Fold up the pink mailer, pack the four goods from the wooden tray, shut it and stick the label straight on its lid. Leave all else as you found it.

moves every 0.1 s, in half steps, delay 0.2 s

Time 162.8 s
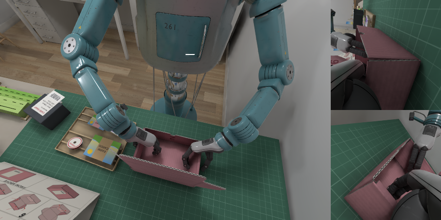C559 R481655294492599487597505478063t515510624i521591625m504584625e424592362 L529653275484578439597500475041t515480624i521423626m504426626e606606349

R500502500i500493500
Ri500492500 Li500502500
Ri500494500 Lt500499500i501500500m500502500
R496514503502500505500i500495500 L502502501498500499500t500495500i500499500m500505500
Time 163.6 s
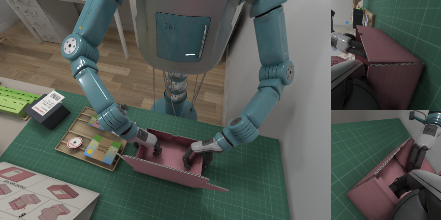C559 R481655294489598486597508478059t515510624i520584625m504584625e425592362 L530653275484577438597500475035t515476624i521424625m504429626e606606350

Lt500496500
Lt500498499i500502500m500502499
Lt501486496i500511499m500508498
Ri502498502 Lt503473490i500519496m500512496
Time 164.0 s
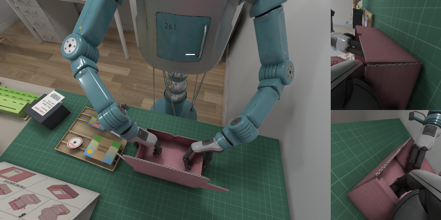C559 R481655294490598485597507478059t515510624i520584624m504584625e425592362 L530653275484576438597500475032t515473624i521423625m504429625e606607350

Lt504469487i499520495m501512496
Ri503498502 Lt504472488i499513496
Lt504471488i499515496m500510497
Lm500510497
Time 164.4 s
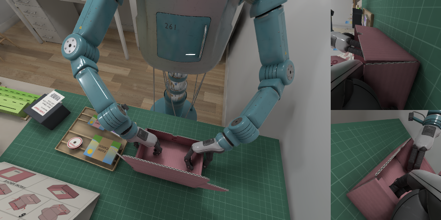C559 R481655294490598485597507478059t515510624i520583625m504584625e425592362 L531653275484576437597500475020t515468623i521432624m504435624e606607350

Ri502499501
Ri502499500 Lt504470487i500513496
Ri502500500
hold
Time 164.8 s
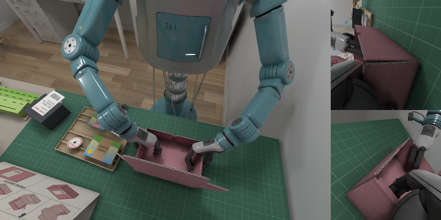C559 R481655294490598485597506478059t515510624i521583626m504584625e425592362 L531653275484576437597500475015t515467623i520435624m504437623e606606350

Lt504473488i500510497
Lm500506498
Ri502500501
hold
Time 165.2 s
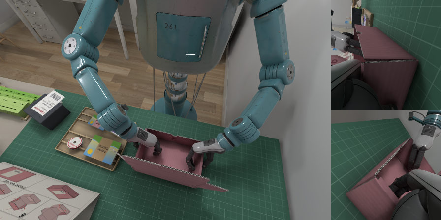C559 R481655294490598485597507478059t515510624i521584625m504584625e425592362 L531653275485576437597499475012t515465623i521438623m504439623e606606350

hold
Ri502500501
hold
Ri502501501 Li499508497
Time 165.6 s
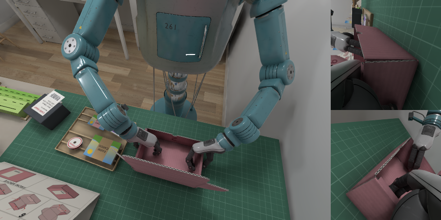C559 R481655294490598485597507478059t515510624i521584625m504584625e425592362 L531653275485576437597499475011t515465623i521438623m504439623e606606350

hold
hold
hold
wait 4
L487502502t503477490i500506498m501504499
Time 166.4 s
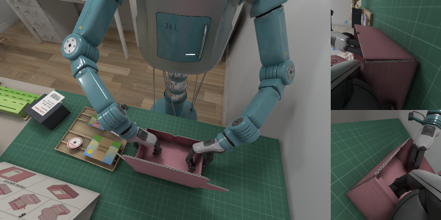C559 R481655294490598485597507478059t515510624i521584625m504584625e425592362 L531653275485576437597499475011t515465622i520438623m504439623e606606350

L487506502t502483494i500501500m501502500
L487508502t501487495i501498500m501500500
L487512502t501490497i501497501m500499500
Ri502501500 L487514502t501492498i500496501
L487514502t502494499i500498501m499499501
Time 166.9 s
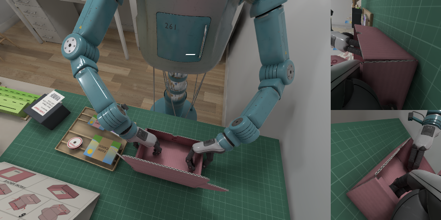C559 R481655294490598485597507477059t515510624i521584626m504584625e425592362 L531654275484576437597499475013t514465622i521436623m505438624e606607350

Lt503494498i500499500m500499500
Lt503494498i500499500
Ri502500501
Lt503494499i500498500
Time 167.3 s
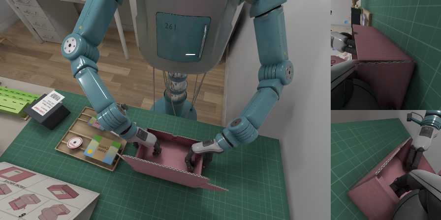C559 R481655294490598485597507477060t515510624i521585625m504584625e425592362 L531655275484576437597500475018t513468623i521434624m504437624e606607350

Lt503494499
Lm500499501
R499502497500500500500 L499502497500500500500
Ri502500502
Ri501499501 Lt502493499i500502500m500502500
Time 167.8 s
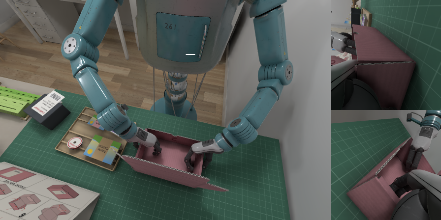C559 R481655294491599485597506477060t515510624i522585625m504584625e424592362 L531655275484576437597499475019t514468623i521432624m504436624e606607350

Ri499500500
Lm500503499
hold
Ri499501500 L498504499t501499500i500498501m500502500
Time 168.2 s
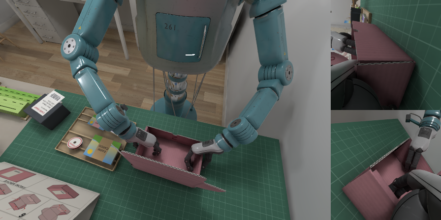C559 R481655293491598485597506477059t515510624i522584626m504584625e425592362 L531655275485576437597499475016t514466623i521434624m504436625e606607350

L500506500
Ri499501499 L500508500t501498500
L500510500t501496499i500501500
L500512500
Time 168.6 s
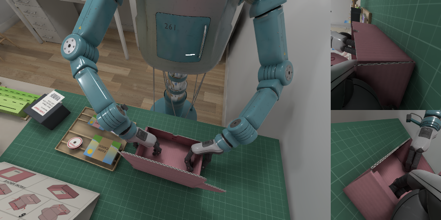C559 R481655293490598485597506478059t515510624i521584626m504584625e425592362 L530655275484576437597500475017t514467624i521432625m504437625e605607350

Lt502494498m500502499
Lt502493498i500502499
Lm500502499
hold
Lt502493498i500501500m500503499
hold
Ri501500501 L500512500
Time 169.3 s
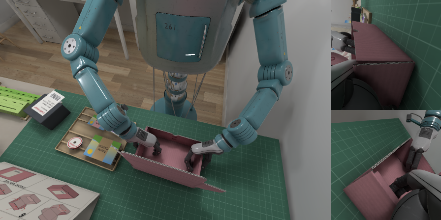C559 R481655293490598485597506478060t515510624i521584625m504584625e425592362 L530655274484576437597500475015t514466623i521434624m504437625e605607350

L502516501
L502518501
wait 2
R498520499 Lt502489497i501502500m500504499
R498532499 L502514501t503479492i500509498m500507497
R497534501 L500500500t505469486i500516495m500511496
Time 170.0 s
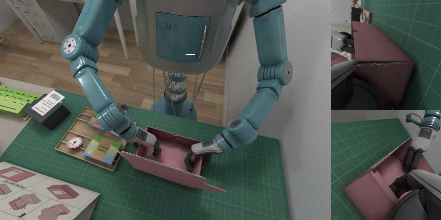C559 R481655293491598485597505477059t515510624i521583626m504584625e425592362 L530655275484576437597500476015t514466623i520434624m504437625e605607350

Ri500504500 L500488500t505469485m501512495
L505486496500508500500t505469485i500514495m501513495
Ri500507501 L507486492500514504500t504470485m501511495
Ri500508501 Li499509497m500510496
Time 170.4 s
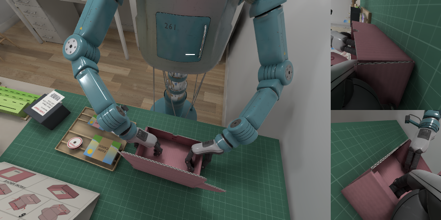C559 R482656293494599484597503478057t515510624i521580624m504584625e425593362 L531655274486577438597498475005t515461623i521442623m504441624e606606349

L502490492498506503500t502471485i499510497m500511496
Ri500508502 Lt502470485i499511496
Li499512496m500512495
Ri500509501
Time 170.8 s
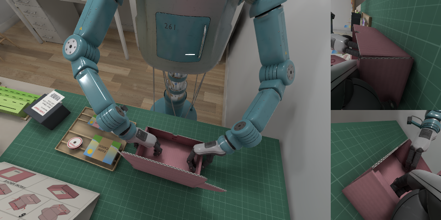C559 R482656293494599484597502478058t515510624i521582625m504584625e425593363 L532655274482578440595499470003t516460623i521441623m505441625e605605348

Lt502470484m500513494
Ri500510500
hold
Ri501509500
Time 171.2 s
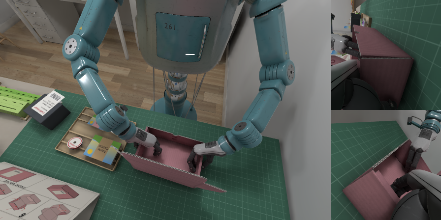C559 R481656293494599484597502478059t515510624i521583625m504584625e425593363 L532655274482578440595499470003t516460623i520442624m504442625e605605348

Ri501509500
Ri501509500 Lt501469484
Ri501509500
Lt500472486i500510496m501512495
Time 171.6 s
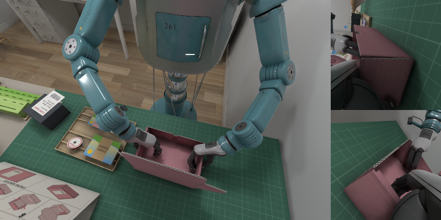C559 R481656293494599484597502478059t515510624i521584625m504584625e425593363 L532654274482578440595499470003t516460623i520442624m504442625e605605348

L500500500t499478490i501505498m501509496
Ri502509501 L500504500t498482492i501502499m500508496
L500508500t497485494i500501500m500507497
L500508500t497487495i500499500
L500508500t497488495i500499500m500506497
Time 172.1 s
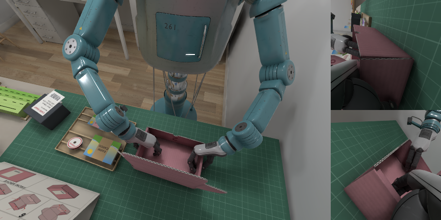C559 R481656293494599484597502478059t515510624i521584626m504584625e425593363 L532655273481577440595499470005t516461624i521441624m504442625e605606348

Ri502509500 Lt497493498i500496501m500504498
Lt498494498i499500500
Lt498493498
Lt499491497i500502499
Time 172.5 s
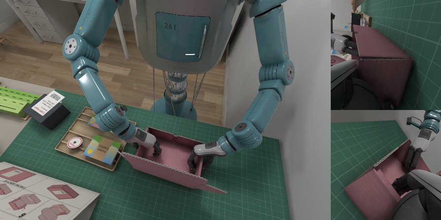C559 R481655293494598484597502477060t515510624i521584626m504584625e425593363 L532655274481578440595500470007t514462624i521438625m504442625e605606348

Ri502509499 Lt499490497
Li500501500
Lt499493498m500503499
Lt500498499m500501500
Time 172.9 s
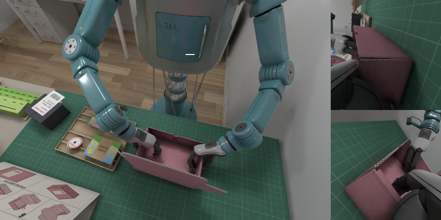C559 R481656293494598484597502477060t515510624i521585625m504584625e425593363 L532655274481578440595500470006t515462624i521441624m504442625e605606348

Lt500501500i500499500m500499500
Lt500501500i500498500m500499500
Ri502508501 Lt499502500i500497500m500498500
Lt499502500i500497500m500497500
Ri502507501 Lt500507500i500493501m500493500
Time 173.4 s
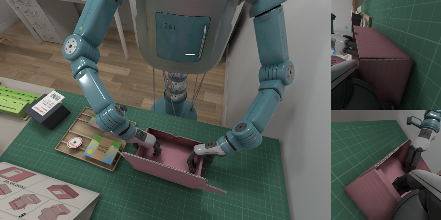C559 R481656293494598484597502477060t515510624i521585625m504584625e425593363 L532655274480577439595500469011t515465624i521438624m504440625e605606349

Lt500512500i500488501m500490500
hold
Li500495501m500495500
Li500501500
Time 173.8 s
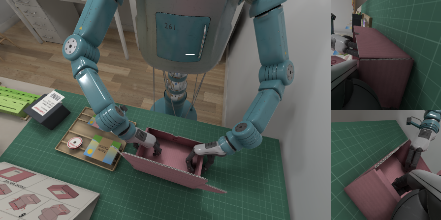C559 R481656293494598484597502477060t515510624i521584625m504584625e425593363 L531655274480577439595500469031t514475624i521428625m504431625e605606349

Lt501501500
R496528503t500497501i502510500m500502500 L503506499
R496506503i502511500m500503500 L504496505
R498478503t500498500m500502500 L508482511
R502442508t500494500i502514499m500506500 L507460516
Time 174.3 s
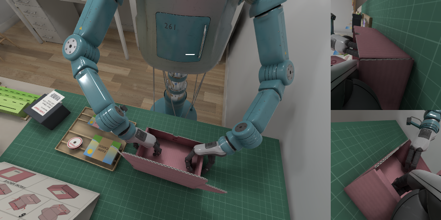C559 R481655293494599484597503477062t515508624i521586626m504585625e424593363 L532655274480577439595500469034t515477624i521428625m504429625e606606349

R498412512500502504500t500489500i499508499m500511500 L507440520499498502500t500503500i500498500m500497500
R490408517500510500500t500485500i498507500m500516500 L510424524503494502500t500509500i500492500m500492500
R486418517501520498500t500486498i498505499m500514499e457464511 L514418524509486505500t500513500i500488500m500488500
R482448515502536497500e460476519 L519440515517472510500
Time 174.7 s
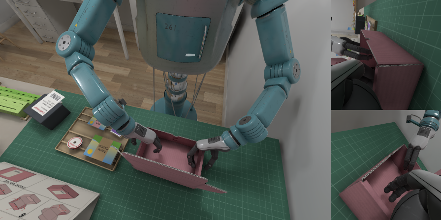C559 R480642295490598485597506476084t515499625i522601625m504595626e418587363 L533645277481577439596501470037t515479624i521427625m504427626e613603350

R477478512503548495500m500504500 L522468505527460513500
R475494511501554494500i500501500 L522486498531454515500
R475496509501556494500 L523490497531452515500
R475496509501556494500 L524492498531452518500
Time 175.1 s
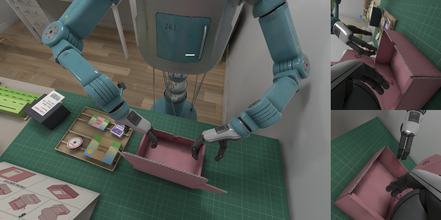C559 R476633298489599489586504450096t515488623i521605624m504606625e411584368 L538633280488584447599511494059t515490624i521416625m504416625e617601352

R476496510502556492500 L524492498531452518500
R474496510499556493500 L524492498531452515500
R474498510499556493500 L523492497531452515500
R474498510501556494500 L524494498531452515500
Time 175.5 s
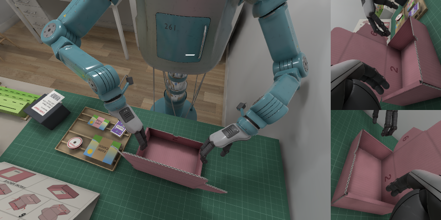C559 R471632301491599494559501419096t515488623i521606624m504607625e408587373 L543632280493593465593519532059t515491624i521416625m504416625e618603354

R476496510501556494500 L524492498531452515500
R476496510501556494500 L524492498530452517500
R476496510501556494500 L524492498530452517500
R473498508501556494500e507508499 L527494497531454515500
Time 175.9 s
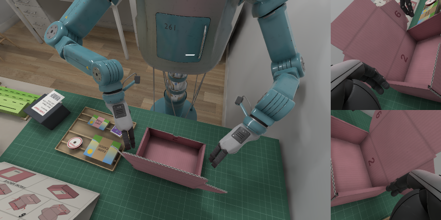C559 R465631303493600497521499402096t515488623i521606624m504607625e408590376 L548630280491598484573517566059t515491624i521416625m504416625e617604355

R466500504501554494500 L527494497531454515500
R447510489501548494500 L524494498528456516500
R431522473502538497500 L522494498524462514500
R419532460501522498500 L513496498515476506500
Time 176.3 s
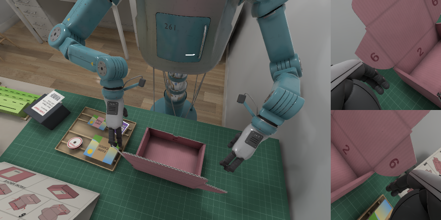C559 R457631303499600500477499403096t515488623i521606624m504607625e409592377 L554629281480598503541505591059t515491624i521416625m504416625e616605356

R421540453500508500500
R435548461
R454546472
R477528485
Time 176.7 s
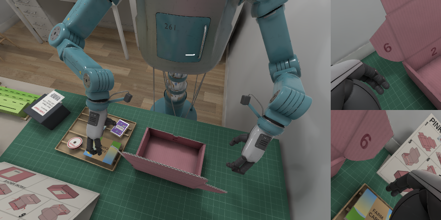C559 R442638296499600501467501406096t515488623i521606624m504607625e407592379 L555628281477597507531500595059t515491624i521416625m504416625e615605355

hold
R500502500
hold
L500500500502500501500
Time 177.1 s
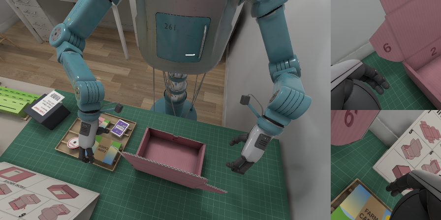C559 R438643293499600501468500405096t515488623i521606624m504607625e407593379 L555628281477597507531500595059t515491624i521416625m504416625e615605355

hold
R500498500
R499498502
hold
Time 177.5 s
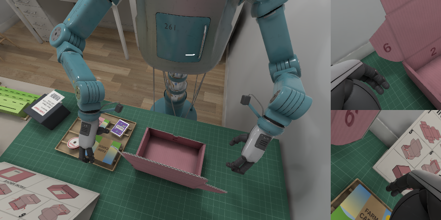C559 R437643293499600501468500405096t515488623i521606624m504607625e407593379 L555628281477597508531500595059t515491624i521416625m504416625e615605355

hold
hold
R502526501
R502548501
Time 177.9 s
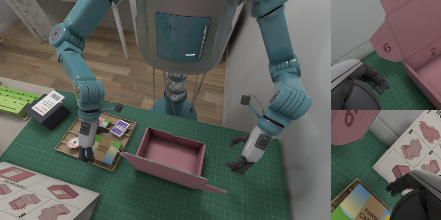C559 R437643293499600500468500405096t515488623i521606624m504607625e407593379 L555628281477597508531500595059t515491624i521416625m504416625e615605355

R502552501 L500502500
R500540500
R500522500
R500508500
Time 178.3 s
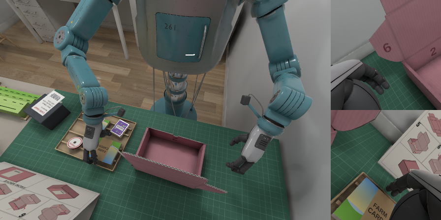C559 R438652293499600501467500405096t515488623i521606624m504607625e410596380 L555628281477597508531500595059t515491624i521416625m504416625e615605355

Re497494498
Rt500508502i500497501m500497500
Rt500511502i500495501m500495500
Ri500496501m500495500
